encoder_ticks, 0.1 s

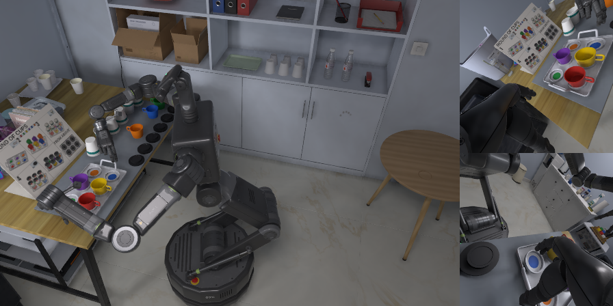R joints 88 49 -90 88 122 -75 -80, 460 -194 857, 0 0 -100, -37 93 0, 89, tips 15 -6 124, 24 99 125, 7 98 125, -10 40 66, -21 39 60. L joints 66 45 -40 86 80 -81 -22, 569 249 935, 0 -1 -100, -65 76 0, 96, tips 15 12 123, 21 -106 124, 4 -106 125, -13 -107 122, -28 -104 102. Torso joints 238. Base. Camera -85 1235 2094, -3 -75 -66, -100 5 -1
3051,2609,1021,3048,3435,1196,1141,89,15,-6,124,24,99,125,7,98,125,-10,40,66,-21,39,60,2799,2558,1598,3024,2954,1130,1803,96,15,12,123,21,-106,124,4,-106,125,-13,-107,122,-28,-104,102,238,0,0,2048

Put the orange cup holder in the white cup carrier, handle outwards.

3040,2694,1032,3061,3444,1155,1085,89,15,-6,124,24,99,125,7,98,125,-10,40,66,-21,39,59,2800,2558,1597,3023,2953,1130,1803,96,15,12,123,21,-106,124,4,-106,125,-13,-107,122,-28,-104,102,237,0,0,2048
